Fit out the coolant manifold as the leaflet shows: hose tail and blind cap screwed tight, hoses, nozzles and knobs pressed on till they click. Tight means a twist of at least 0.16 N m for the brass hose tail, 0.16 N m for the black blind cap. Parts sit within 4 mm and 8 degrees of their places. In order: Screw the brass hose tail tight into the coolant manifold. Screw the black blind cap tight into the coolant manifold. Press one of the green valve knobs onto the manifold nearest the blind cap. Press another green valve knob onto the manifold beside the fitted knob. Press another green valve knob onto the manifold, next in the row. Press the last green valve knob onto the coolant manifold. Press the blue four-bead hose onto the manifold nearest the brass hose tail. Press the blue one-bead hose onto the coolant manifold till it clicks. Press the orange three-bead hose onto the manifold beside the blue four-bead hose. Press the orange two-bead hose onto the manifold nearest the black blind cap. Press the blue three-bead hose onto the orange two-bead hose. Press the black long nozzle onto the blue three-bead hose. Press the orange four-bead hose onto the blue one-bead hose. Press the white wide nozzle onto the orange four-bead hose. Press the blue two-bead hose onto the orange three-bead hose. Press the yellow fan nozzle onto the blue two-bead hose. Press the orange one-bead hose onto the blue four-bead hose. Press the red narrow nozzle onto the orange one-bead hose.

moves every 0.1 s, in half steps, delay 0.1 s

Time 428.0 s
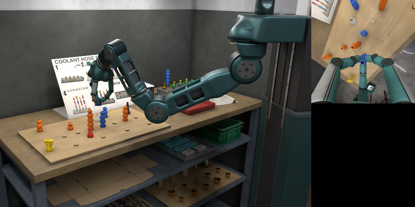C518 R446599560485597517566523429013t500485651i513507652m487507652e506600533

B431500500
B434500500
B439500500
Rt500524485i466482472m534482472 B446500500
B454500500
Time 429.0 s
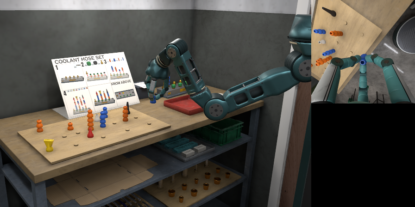C518 R498599569484597517566523429013t500485651i513507652m487507652e557600542

Ri466482472m534482472 B501500481
R500502502i466482472m534482472 B500500468
Ri466482472m534482472 B500500456
R504498504498502500500i466482472m534482472 B500500446
Ri466482472m534482472 B500500437
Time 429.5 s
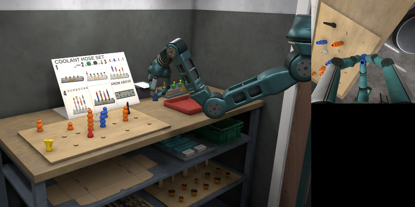C518 R501599581486597519560523424013t500485651i513507652m487507652e558600550

R498500502i466482472m534482472 B500500430
R500500502i466482472m534482472 B500500425
Ri466482472m534482472 B500500421
Ri466482472m534482472 B500500418
Ri466482472m534482472 B500500417
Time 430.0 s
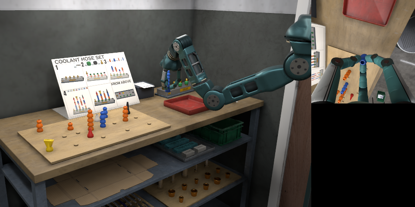C518 R517599618491597521538522410013t500485651i513507652m487507652e564600573

R500500500i466482472m534482472 B500500419
Ri466482472m534482472 B500500423
Ri466482472m534482472 B500500428
Ri466482472m534482472 B500500434
Ri466482472m534482472 B500500441
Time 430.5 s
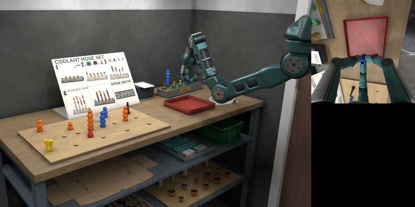C518 R545599652498597522512522403013t500485651i513507652m487507652e578600596

R499500498i466482472m534482472 B500500451
Ri466482472m534482472 B500500462
R497500497i466482472m534482472 B500500474
Ri466482472m534482472 B500500486
R497500497i466482472m534482472 B503500493
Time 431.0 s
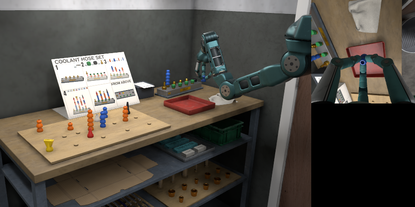C518 R566599668501597522496522403013t500485651i513507652m487507652e588600607

Ri466482472m534482472 B514500489
R497500500i466482472m534482472 B529500478
Ri466483472m534482472 B543499467
Ri466483472m534482472 B553498457
R498504506i466483472m534482472 B560497452
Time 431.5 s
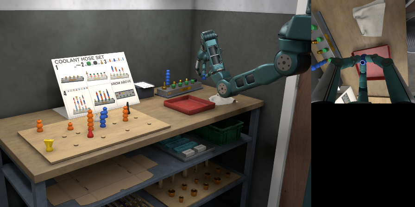C518 R566598678502597523489523403013t500485651i513507652m487507652e584600617

R503500503t500524486i466483472m534482472 B562497452
Ri466483472m534482472 B559498455
Ri466483472m534482472 B552498460
Ri466483472m534482472 B541499467
R502498497i466483472m534482472 B528499478
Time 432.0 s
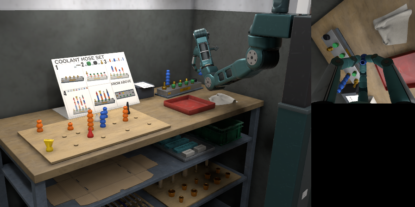C518 R567599710506598521474522406013t500485651i513507652m487507652e575600646

Ri466483472m534482472 B512500491
R502496492502498501500i466483472m534482472
Ri466483472m534482472
Ri466483472m534482472
Ri466483472m534482472
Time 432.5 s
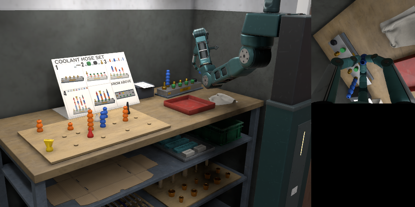C518 R568599717507597522471523407013t500485651i513507652m487507652e574600653

R497502505i466483472m534482472
Ri466483472m534482472
Ri466483472m534482472
Ri466483472m534482472
Ri466483472m534482472
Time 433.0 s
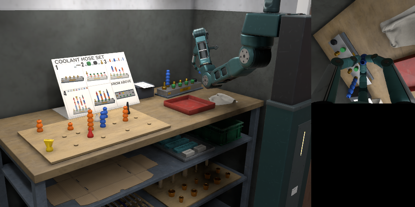C518 R568599717507597522471523407013t500485651i513507652m487507652e574600653

Ri466483472m534482472
R490502510500494500500i466483472m534482472
R473506528500484500500i466483472m534482472
R452510549500474500500i466483472m534482472
R436516565500466500500i466483472m534482472
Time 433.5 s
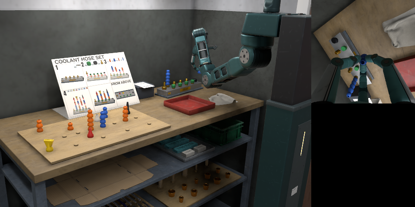C518 R565599720506597522475522406013t500485651i513507652m487507652e574599653

R427518574500462500500i466483472m534482472
R424516575502460501500i466483472m534482472
R430516569502462501500i466483472m534482472
R442520559503466504500i466483472m534482472
R457528545503476504500i466483472m534482472
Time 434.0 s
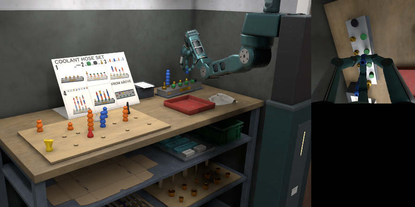C518 R548604738500598521507521403013t500485651i513507652m487507652e571588658

R472538530504486502500i466483472m534482472
R484536516502492501500i466483472m534482472
Ri466483472m534482472
R499504502i466483472m534482472
Ri466483472m534482472
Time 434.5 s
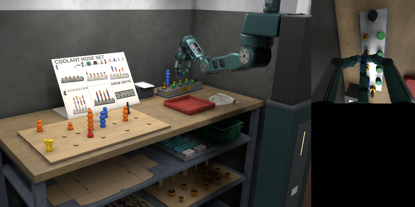C518 R541611744496598521519522404013t500485651i513507652m487507652e571584659

R500500500i466483472m534482472
Ri466483472m534482472
Ri466483472m534482472
Ri466483472m534482472
Ri466483472m534482472
R500510500i466483472m534482472
R500526500i466483472m534482472
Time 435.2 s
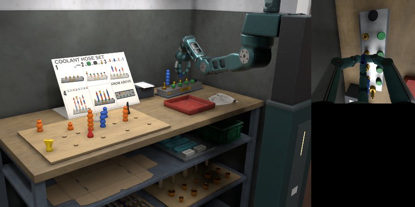C518 R541611745496598522519522404013t500485651i513507652m487507652e571584659

R498536499i466483472m534482472
R498532499i466483472m534482472
R500524500i466483472m534482472
R500520500i465483472m534482472
R499516502i465483472m534482472
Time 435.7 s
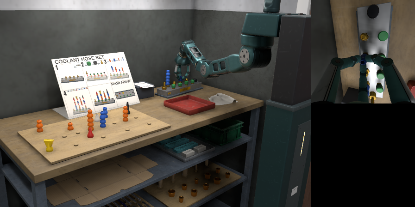C518 R541619745496598522519522404013t500485651i513507652m487507652e571588658

Ri465483472m534482472
Ri465483472m534482472
R499510502i465483472m534482472
Ri465483472m534482472
Ri465483472m534482472
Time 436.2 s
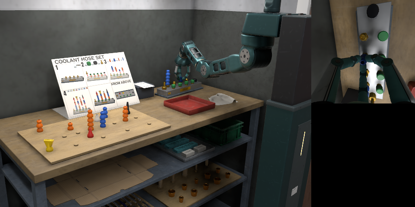C518 R541619744496597522519523404013t500485651i513507652m487507652e571588658

Rt500512494i481491488m519490488
Rt500501500i499500500m501500500
Rt500499500i501500500m499500500
Rt500498500i501501500m499501500
Ri501501500m499501500
Rt500498500i502501500m498501500
Rt500491500i509505500m491505500
Rt500490501i510506500m489506500
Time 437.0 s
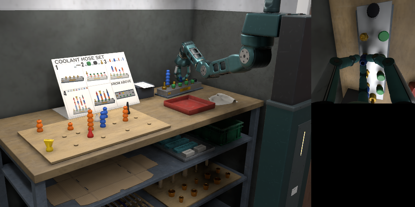C518 R541620745496597522519522404018t500482652i515509652m485509652e571588658

Rt500493501i509505500
Rt500498500i503502500m497502500
hold
Ri499499500m502499500
hold
hold
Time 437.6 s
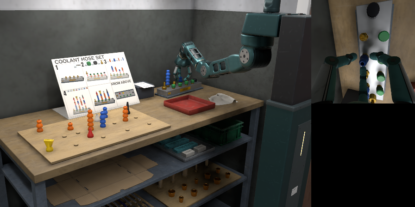C518 R541620745496598522519522404037t500474652i524514652m476514652e571589658

R498470499
R497438496500502500500
R492410486
R484402471500502500500
R473410446
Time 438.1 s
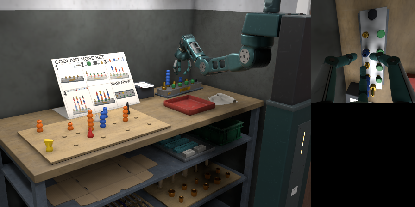C518 R540607743496597522518522404037t500474652i523514652m477513652e570584659

R464430425501498498500
R455460409503498499500
R450482399
R448496396500500500500
R448500396500498500500
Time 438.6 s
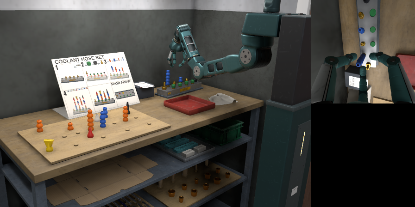C518 R529594722495597524518525405037t500474652i523514652m477513652e561588653

R450502397500500500500
R448504396501500498500
R448504396501500498500
R448504396
R448502396500500500500
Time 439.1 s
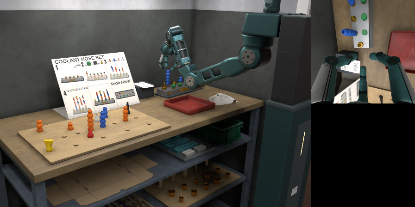C518 R516594695495596526519527405037t500474652i523514652m477513652e550597639

R448502396
R450500397502500501500
R450500397503500499500
R450502397
R448500396
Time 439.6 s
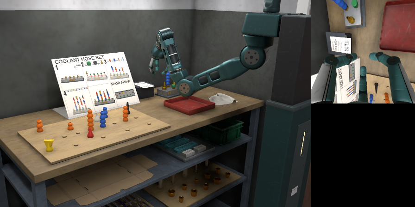C518 R503594668494596528519529406037t500474652i523514652m477513652e539601621

R448500396500500500500
R449500399502500501500
R449500399503500499500
R450500397503500499500
R450500397
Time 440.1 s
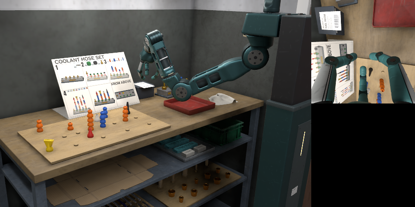C518 R489594641495595530518530407037t500474652i523514652m477513652e531601602

R450502397502500501500
R449504399
R450510397502500501500
R451524402502500501500
R454540406
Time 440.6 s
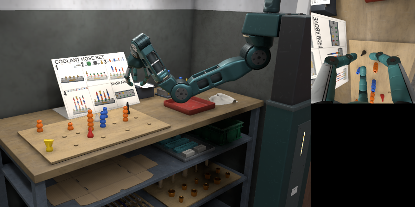C518 R476596615494595532518532407037t500474652i523514652m477513652e527596583

R458558415
R464566425
R474562444
R482548463
R491526484
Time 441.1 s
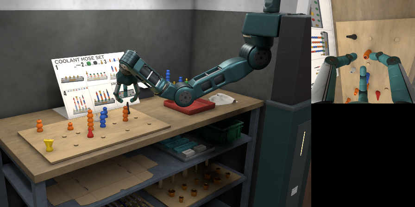C518 R467610596494594532518533407037t500474652i523514652m477513652e528597571

R497508494
R500500500
R500500500500500500500
hold
hold
R502514508
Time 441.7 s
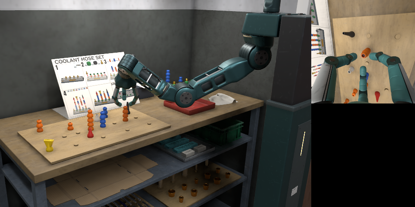C518 R466613594494594532518533407037t500474652i523514652m477513652e529597570

R503530515
R503536515
R501530507
R502518501
hold
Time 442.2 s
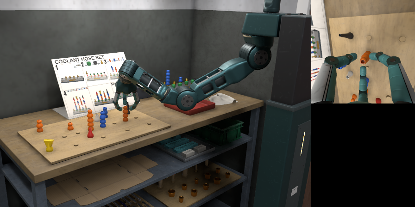C518 R467620597494595532518533407037t500474652i523514652m477513652e531601572

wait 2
Rt500502500i498499500m502499500
Rt500504500i496498500m504498500
Ri496498500m504498500
Rt500504500i496498500m504497500
Rt500504500i496498500m504497500
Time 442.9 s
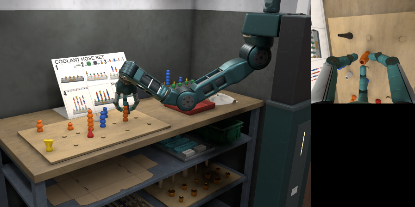C518 R467620596494594532518533407030t500477652i521512652m480512652e531601572

Rt500504500i496498500m504497500
Rt500504500i496497500m504497500
Rt500504500i496497500m505497500
Rt500504500i496497500m505497500
Rt500499500i495497500m501500500
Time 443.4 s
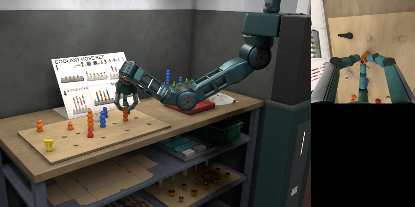C518 R467620596494594532518533407018t500483652i515509653m485509653e531601572

Rt500505498i493496496m508495496
Rt500516492i480489487m521488486
Rt500521489i476486482m526485481
Rm525485482
Ri478487484
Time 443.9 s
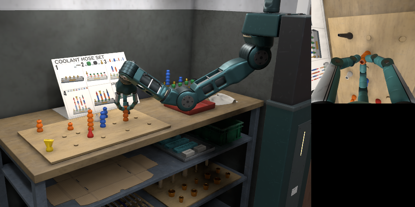C518 R467620596494595532518533407013t500484652i512507652m487507652e531601572

hold
hold
R500488500
R500476500
R500472500
R500476500
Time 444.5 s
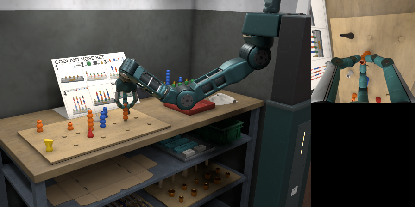C518 R466617596494594532518533407013t500484652i512507652m487507652e530600572

R500486500
hold
hold
R509478521500502500500
R519454540500506500500
